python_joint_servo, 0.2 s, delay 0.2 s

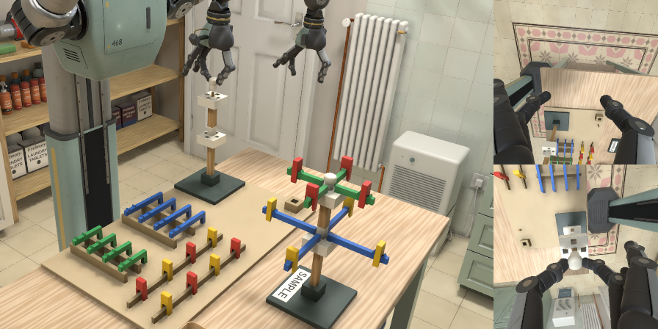R joints 132 6 -103 109 -66 39 17, 387 50 346, -5 0 -100, -100 0 5, 16, tips 0 -19 144, 23 80 145, 0 15 145, -23 80 145. L joints 144 56 -142 107 -79 25 -50, 479 403 295, -1 0 -100, 100 0 -1, 77, tips 0 48 144, 23 -102 129, 0 -47 146, -23 -102 129. Torso joints 820. Base. Camera 1214 -1026 795, -49 74 -46, 82 57 6
right.servo_j([2.299, 0.100, -1.800, 1.901, -1.148, 0.682, 0.289])
right.gripper.move(0.016)
right.move_thumb(0.000, -0.019, 0.144)
right.move_index(0.023, 0.080, 0.145)
right.move_middle(0.000, 0.015, 0.145)
right.move_ring(-0.023, 0.080, 0.145)
left.servo_j([2.508, 0.986, -2.476, 1.867, -1.378, 0.428, -0.872])
left.gripper.move(0.077)
left.move_thumb(0.000, 0.048, 0.144)
left.move_index(0.023, -0.102, 0.129)
left.move_middle(0.000, -0.047, 0.146)
left.move_ring(-0.023, -0.102, 0.129)
torso.move(0.820)
base.move(0.000, 0.000, 0.000)

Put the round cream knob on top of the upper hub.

right.servo_j([2.294, 0.109, -1.797, 1.933, -1.136, 0.644, 0.288])
right.gripper.move(0.002)
right.move_thumb(0.000, 0.024, 0.114)
right.move_middle(0.000, -0.038, 0.098)
left.servo_j([2.508, 0.985, -2.475, 1.867, -1.379, 0.428, -0.872])
left.gripper.move(0.059)
left.move_thumb(0.000, 0.037, 0.144)
left.move_index(0.023, -0.101, 0.131)
left.move_middle(0.000, -0.029, 0.144)
left.move_ring(-0.023, -0.100, 0.131)
